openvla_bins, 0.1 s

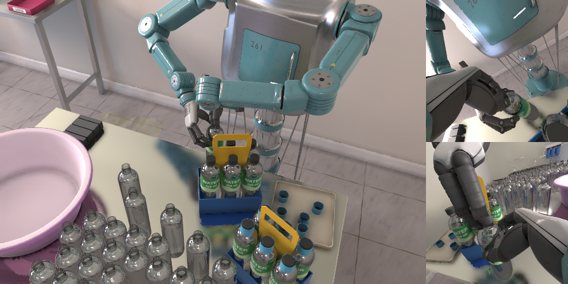R 0 -19 1225, 73 67 17, -43 63 -64, 52, tips 17 12 125, 22 79 125, 4 79 125. L 6 -66 1177, -2 71 71, -5 71 -71, 19, tips 24 -29 124, 21 -66 126, 3 -61 125. Base. Camera 1003, 2 -71 -71

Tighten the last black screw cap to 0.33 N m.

128 128 128 128 128 128 141 128 128 128 128 128 128 128 128 128 128 128 128 128 128 128 58 128 129 128 128 128 128 128 127 128 128 128 128
